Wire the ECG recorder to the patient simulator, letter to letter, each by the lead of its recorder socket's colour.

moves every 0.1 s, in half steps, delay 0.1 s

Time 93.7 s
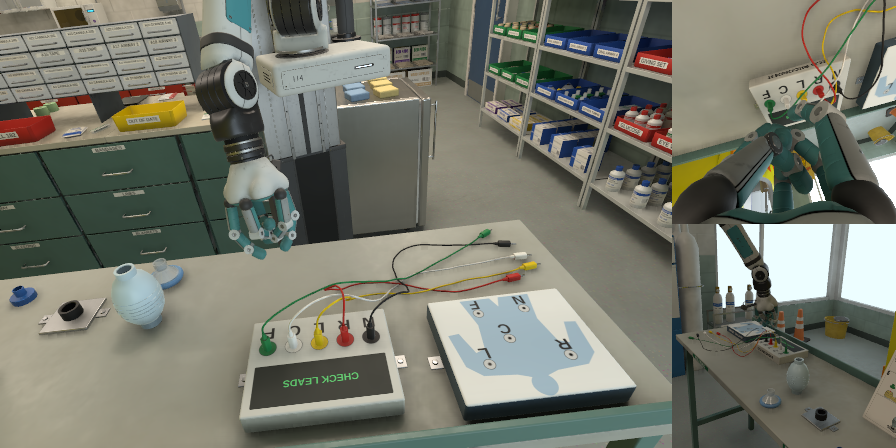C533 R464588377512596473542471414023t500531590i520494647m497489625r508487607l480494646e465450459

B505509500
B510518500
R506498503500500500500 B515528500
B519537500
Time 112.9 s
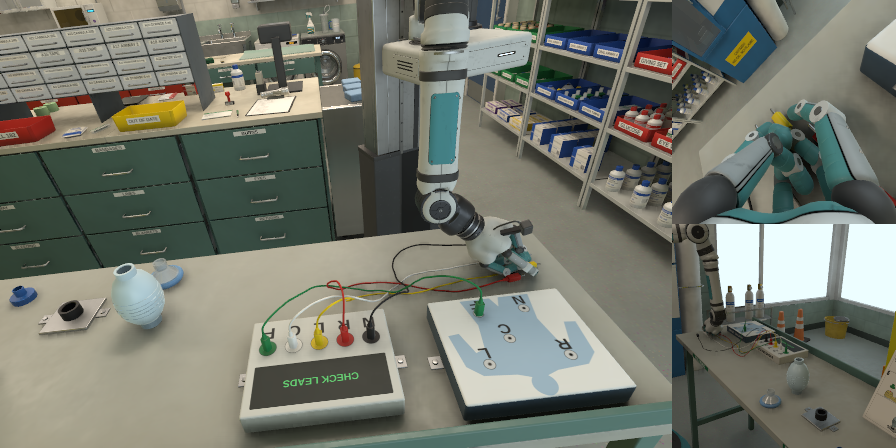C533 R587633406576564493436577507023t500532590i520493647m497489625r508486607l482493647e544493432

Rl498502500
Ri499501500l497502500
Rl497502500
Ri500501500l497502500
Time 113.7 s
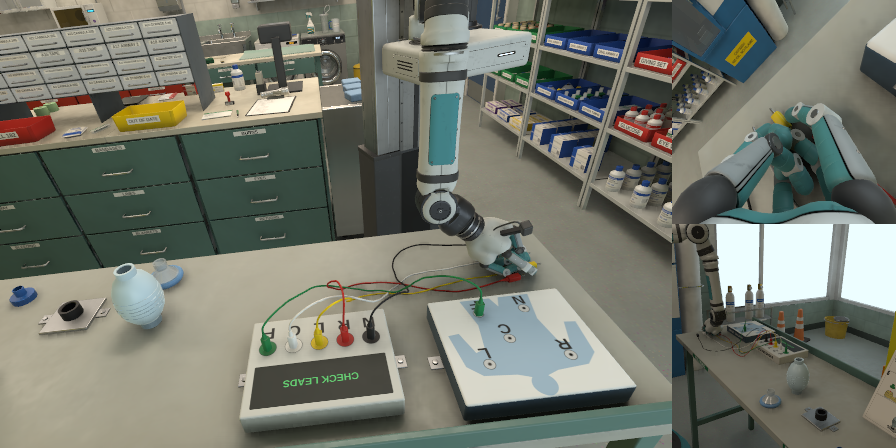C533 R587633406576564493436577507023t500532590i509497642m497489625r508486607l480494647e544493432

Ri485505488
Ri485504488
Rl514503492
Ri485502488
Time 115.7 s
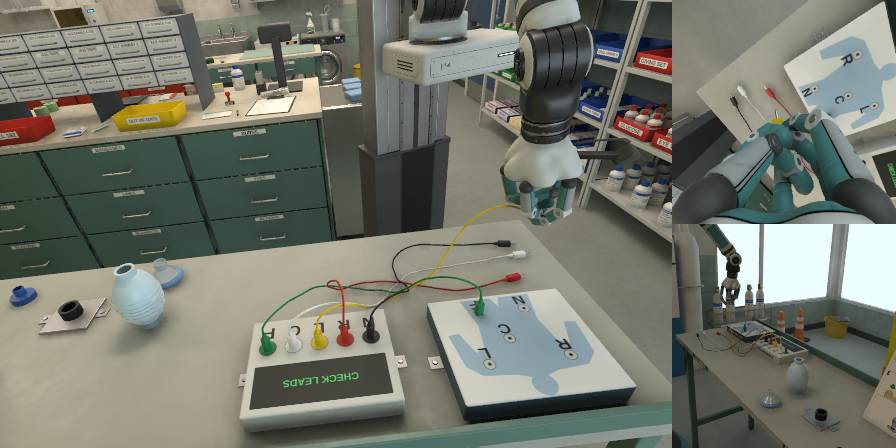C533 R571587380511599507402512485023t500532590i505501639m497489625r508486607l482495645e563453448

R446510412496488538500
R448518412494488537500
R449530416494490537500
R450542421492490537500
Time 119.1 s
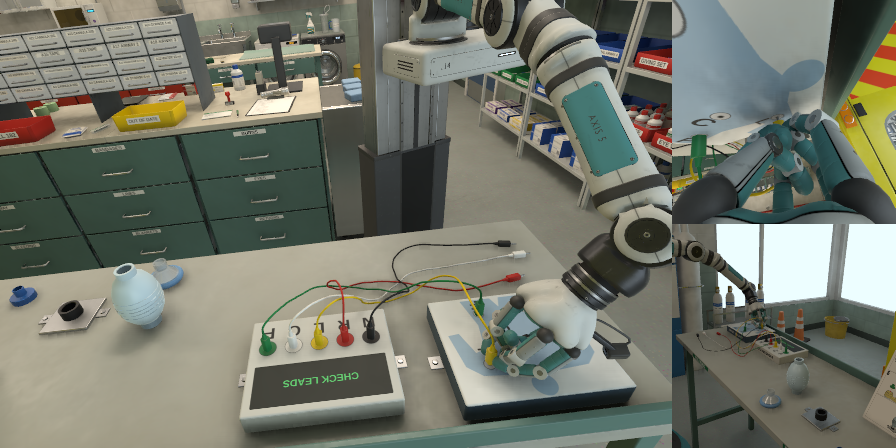C533 R547621341437577494428439469023t500532590i505502639m497489625r508486607l482497645e574516430

R499510504
R499514504
R499516506
R499516506
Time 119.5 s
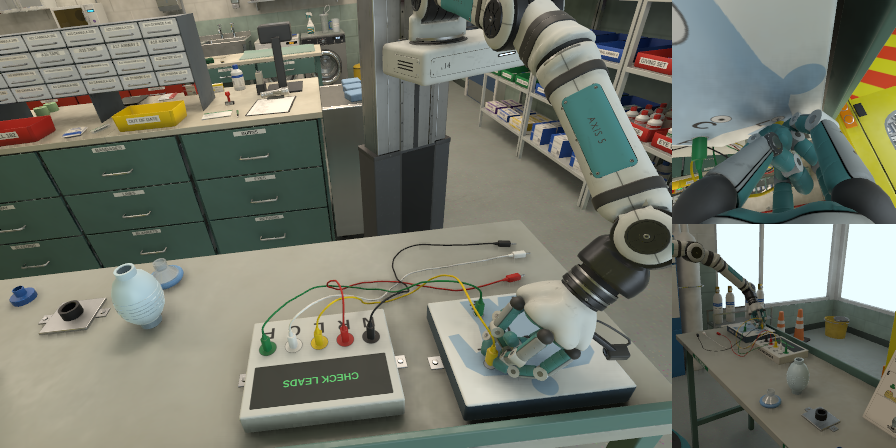C533 R547622341437577494428438469023t500532591i505502638m497489625r508486607l482499645e574518430

R497514506
hold
hold
R494500501
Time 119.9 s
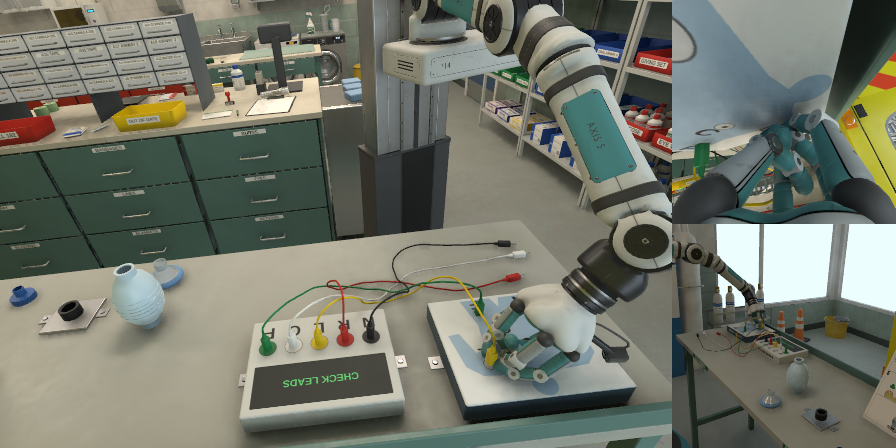C533 R548623342437577494428438469023t500532590i505502638m497489625r508486607l482501644e575519430

R494496499
R494496499
hold
hold
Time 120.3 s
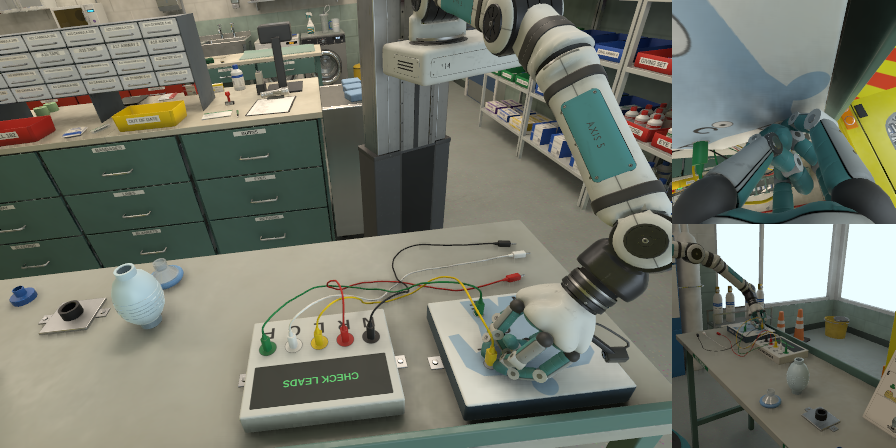C533 R547623341437577495428439469023t500532591i505500639m497489625r508486607l482499644e574519430

R496498501i507498503l495498499
Ri508497500l492498499
Rl492498499
Ri508497500l494498501
Ri512496504l501499502
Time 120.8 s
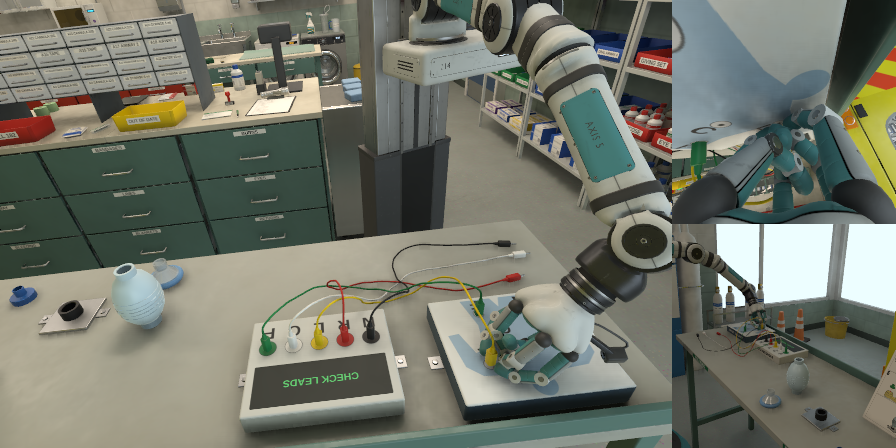C533 R547623341437577494427439469023t500532590i511498638m497489625r508486607l476497643e574518430

Ri515494507l504500502
Ri516493508
Ri516491507l504500500
Ri516490507
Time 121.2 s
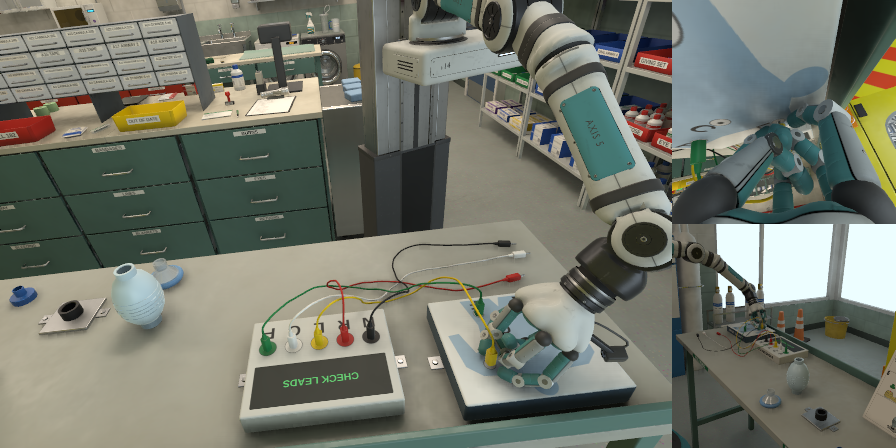C533 R547622341437577494427439469023t500532591i517497640m497489625r508486607l478497645e574518430

Ri515489507l501500500
Ri514488506
Ri512487506
R500504502i511486506
R497496504496496499500i509486506
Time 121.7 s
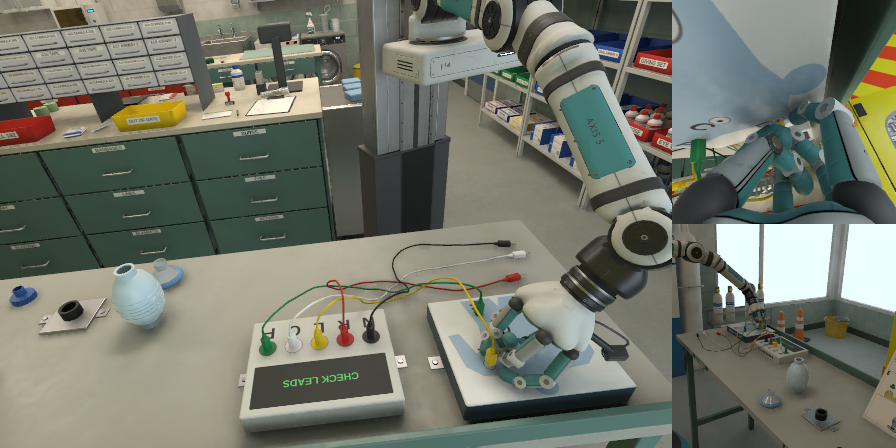C533 R547622341437577494427438469023t500532590i519496641m497489625r508486607l479497645e574518430

R494486509490492498500i508486505
R492478511487488496500i508488505
R492476511487486496500i506495504
R494474509486488498500i500506502
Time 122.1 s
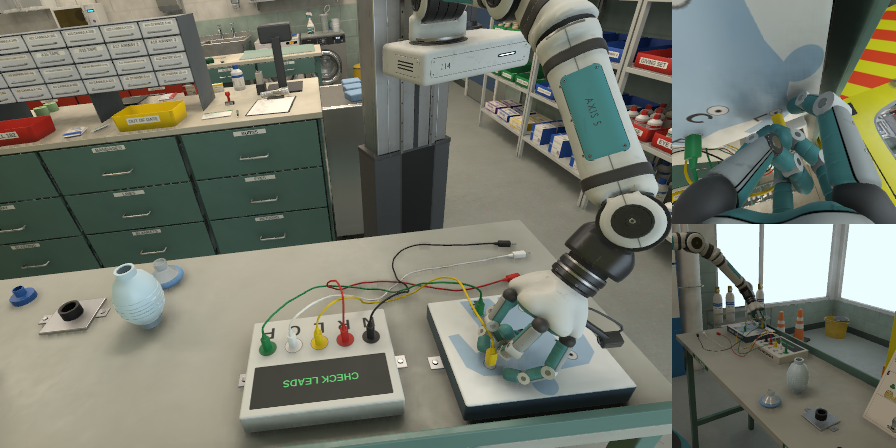C533 R545618342439578482429437469023t500532591i527483647m497489625r508486607l479497645e573502429

R496478510488490498500i495510499l501499500
R497488508492494497500i493508498l501498501
Ri494504499
Rl501498501
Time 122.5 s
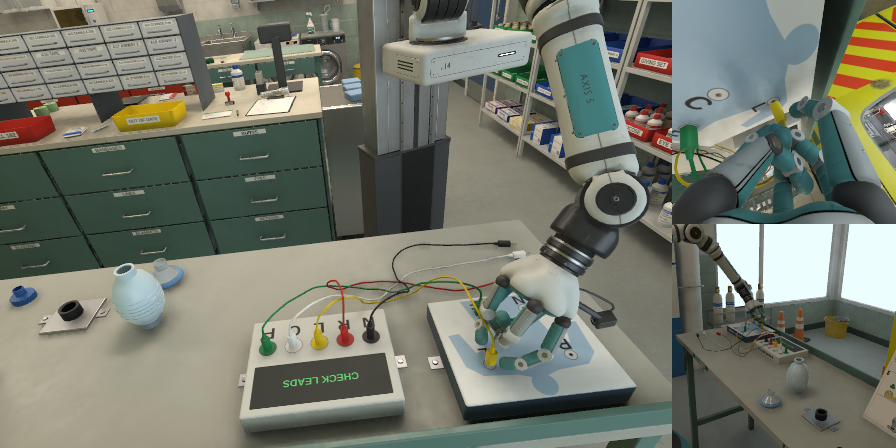C533 R545615343442577474429436469023t500532590i522492646m497489625r508486607l480495646e573494430

hold
Ri492503500l508502500
Ri484505492l516505491
Ri483506490l517505490
Ri484505489l516505489
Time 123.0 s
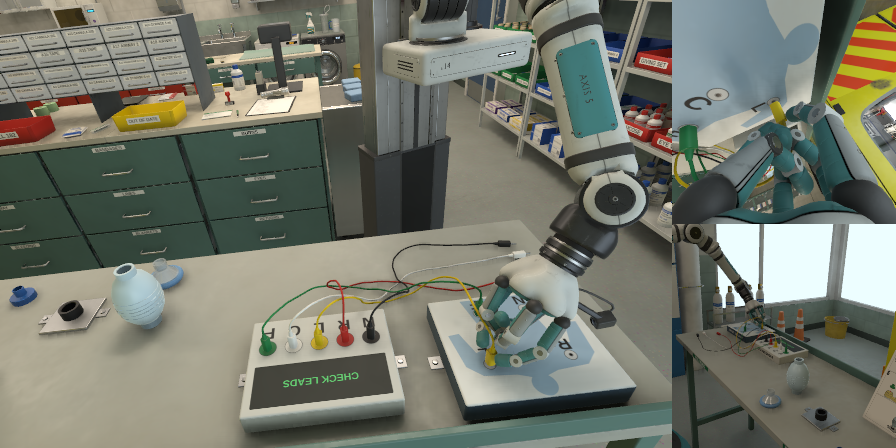C533 R545615343442577475429436469023t500532590i512496644m497489625r508486607l490497643e573494430

Ri484504488l516504488
Rl516503488
hold
Ri484502489l516502489
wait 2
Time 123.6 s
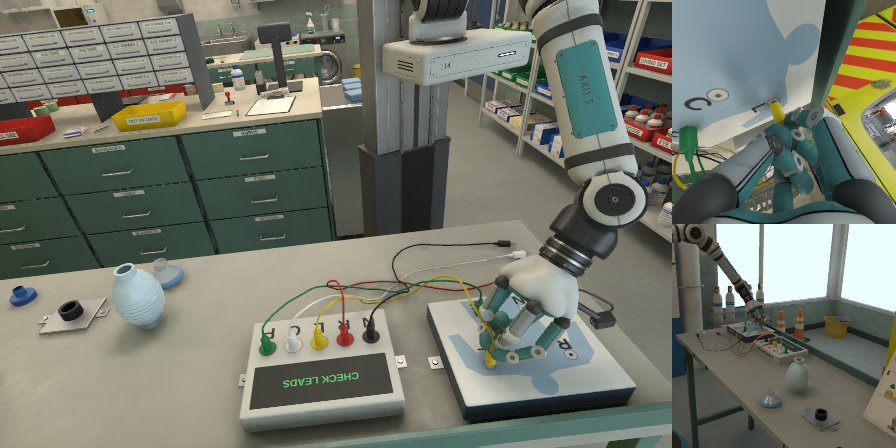C533 R545616343442577475429437469023t500532590i511498642m497489625r508486607l490499642e573494430

R500496502
hold
R500494500
R500492500
hold
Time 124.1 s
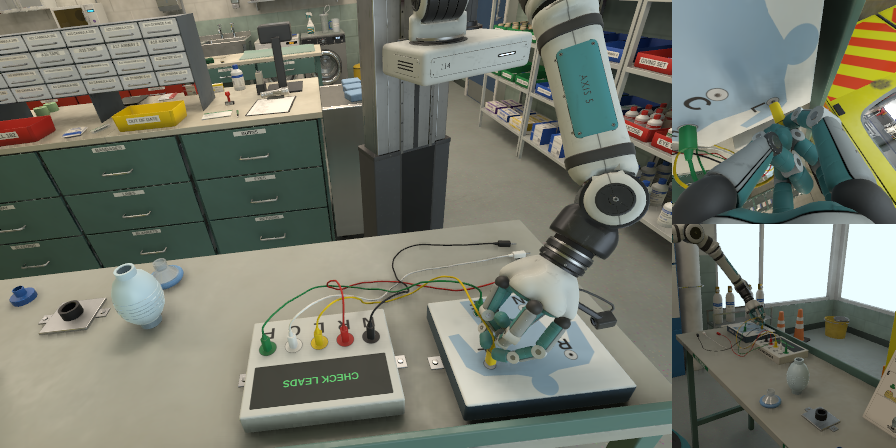C533 R545615342442577475429436469024t500532591i508499641m497489625r508486607l493499640e573494430

R502496502i487501491
hold
R502498502
R501504504
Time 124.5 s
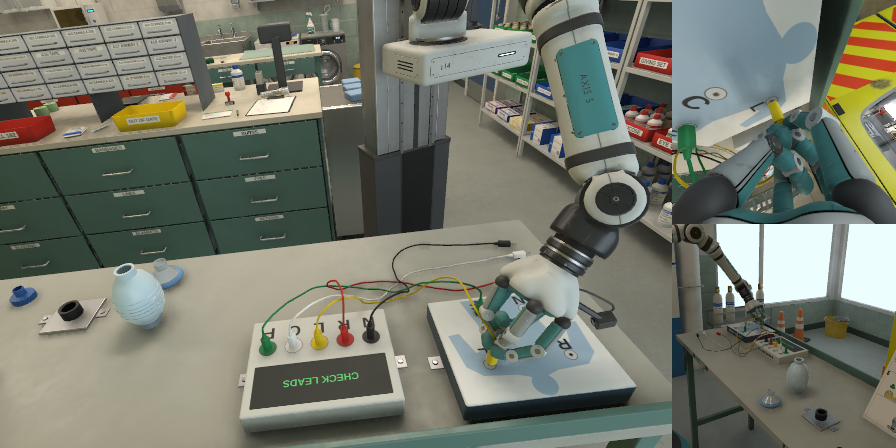C533 R545615342442577475429436469023t500532590i508499641m497489625r508486607l493499640e573494430

R501510506
R501516506i488500492l512500492
R499520506
R499524506
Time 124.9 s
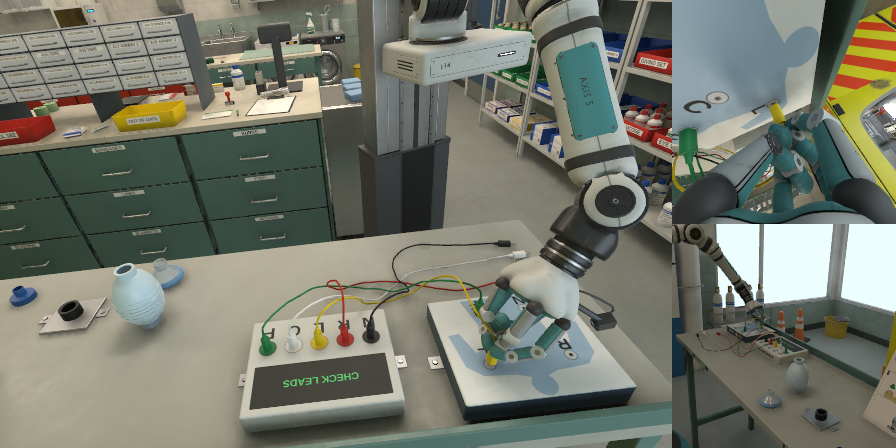C533 R545616343442577474429436470024t500532591i507503639m497489625r508486607l494503638e573495430

R497528506
R497528508
R496530510
hold
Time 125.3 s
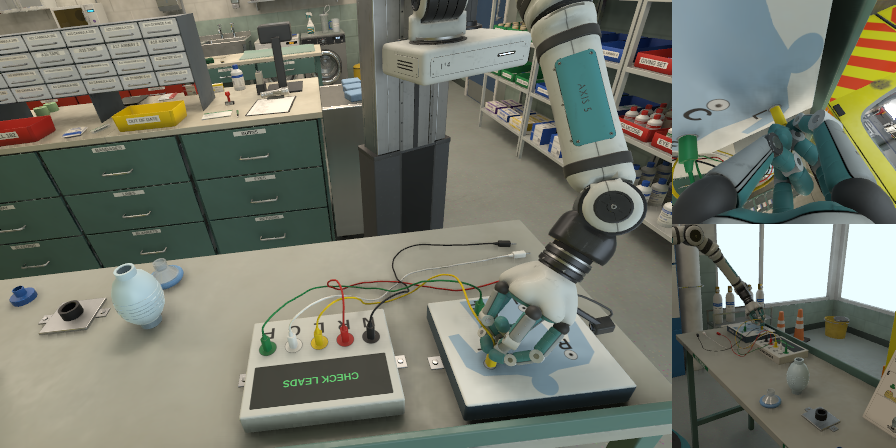C533 R545619343442577474429436470023t500532590i507506638m497489625r508486607l494506637e573498430

R501520508
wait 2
R499510506
R499500506
R499492504
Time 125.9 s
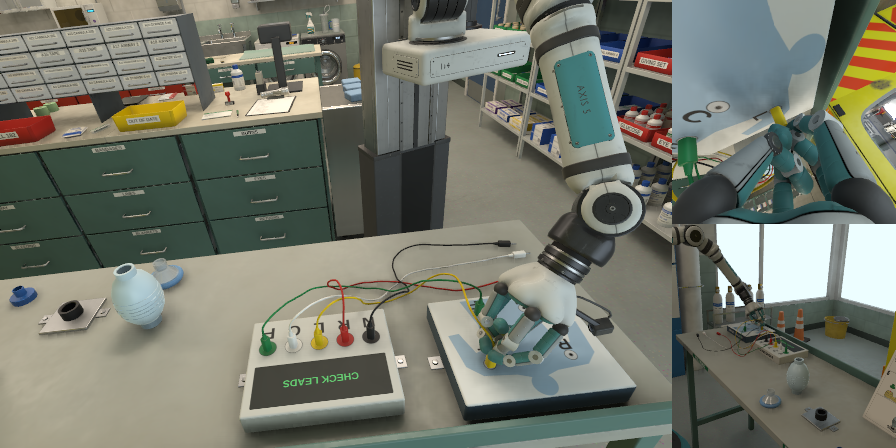C533 R545619342442577474429436470024t500532591i507506638m497489625r508486607l494506638e573498430

R501488504
R501488504l512497493
Ri487499491l513499491
R503494505l513501490
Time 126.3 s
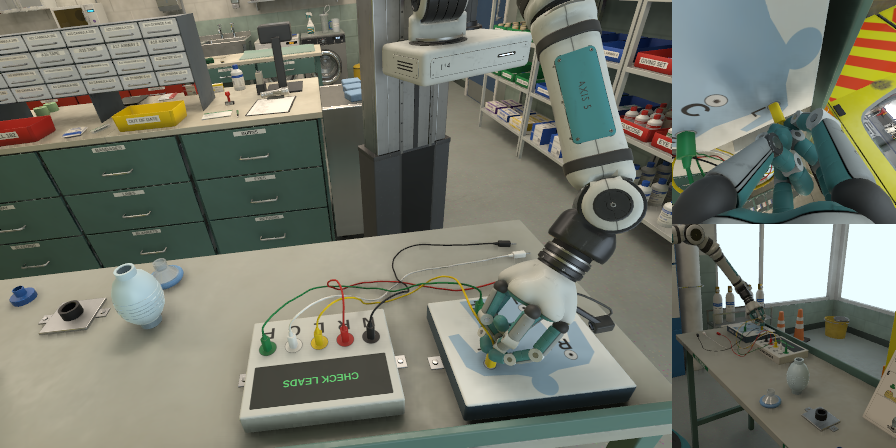C533 R545617342442577475429437469023t500532590i508501640m497489625r508486607l494501640e572496430

Ri486501490
Ri507498501l491497503
Ri508497500l492497500
Ri508497500l492497500
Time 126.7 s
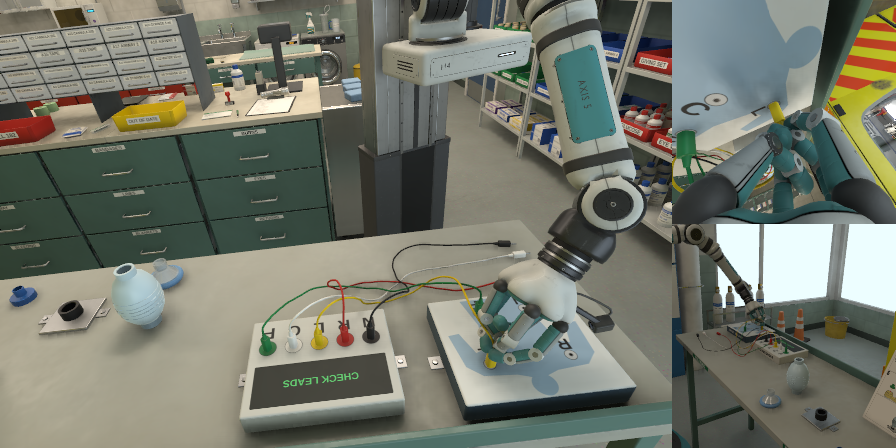C533 R545617342442577475429436469024t500532591i508501640m497489625r508486607l493501640e572496430

Ri508497500l492497500
Ri509495504l490495505
Ri504496505l494496505
Ri500498503l499498503
